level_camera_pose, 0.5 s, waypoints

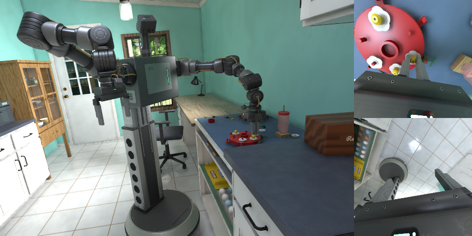R -251 172 749, 0 100 0, -61 0 -79, 110. L 407 412 1107, 1 100 0, 97 -1 23, 16. Base. Camera 481, -2 25 97, 100 10 0
R437543437500600500439500421110 L602603527501600500597499523016 B500500500

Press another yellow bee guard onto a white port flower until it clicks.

L602602527500600500597500523000
